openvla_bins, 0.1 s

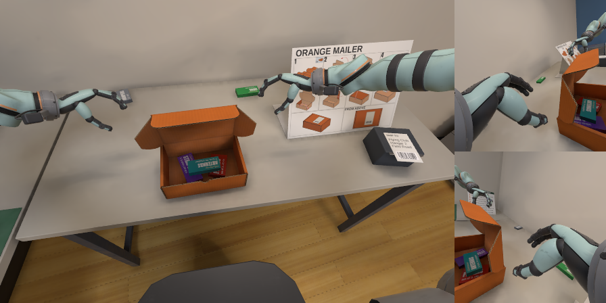R 118 -138 571, -60 62 50, -62 -76 19, 54, tips 12 6 105, 18 73 105, 3 73 106. L -288 -90 530, 62 47 63, -38 88 -29, 54, tips 13 -6 104, 18 -73 106, 4 -72 105. Base. Head -8 49. Camera 585, 1 -60 -80

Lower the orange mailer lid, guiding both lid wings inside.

125 125 132 135 121 118 170 128 128 128 128 128 128 128 128 128 129 125 132 134 132 140 170 128 128 128 128 128 128 128 128 128 128 128 128 128 128
